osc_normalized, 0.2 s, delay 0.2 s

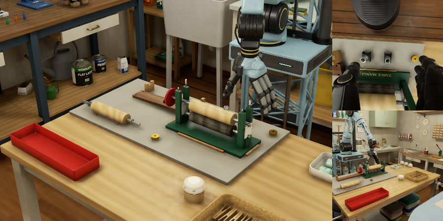R 492 152 119, 0 0 -100, 4 100 0, 152, tips 0 -89 178, 30 92 178, 0 87 179, -30 94 177. Base. Camera 1923 916 936, -69 -55 -47, -61 79 -2

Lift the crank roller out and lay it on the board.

[0.012, -0.005, 0.109, 0.000, 0.000, -0.028, -0.95, 0.000, 0.042, 0.000, 0.000, -0.037, 0.000, 0.000, -0.042, 0.002, 0.000, -0.042, 0.000, 0.000, 0.000, 0.000]
